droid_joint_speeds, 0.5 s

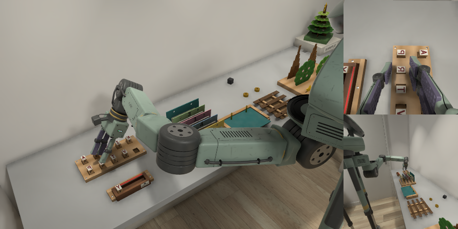R joints -58 105 99 93 110 90 -106, 807 249 73, 20 54 -81, 94 -34 0, 36. Torso joints 618. Base. Camera 115 677 814, 51 -61 -61, -79 -60 -6

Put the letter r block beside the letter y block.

[0.01, -0.05, 0.05, -0.01, 0.05, -0.04, -0.03, 0.76, 0.000, 0.000, 0.000, 0.000]
